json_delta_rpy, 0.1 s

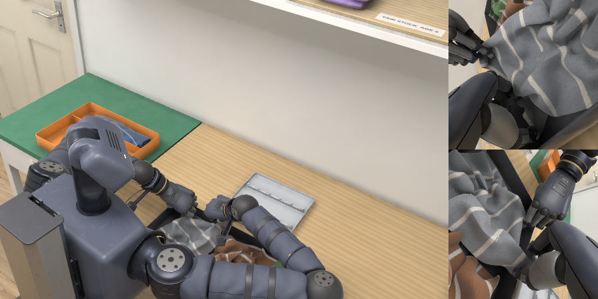R 402 -114 73, 39 5 -92, -8 100 2, 0, tips 14 36 125, 17 50 125, 6 45 63, -10 43 55, -22 42 50. L 404 22 29, 50 4 -87, -7 100 0, 19, tips 15 -23 125, 15 -71 125, 6 -43 74, -10 -40 66, -22 -39 59. Camera -437 -707 1183, 64 45 -62, 61 -79 5

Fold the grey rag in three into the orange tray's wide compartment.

{"left": {"position": {"x": -0.2, "y": -1.0, "z": -4.7}}}
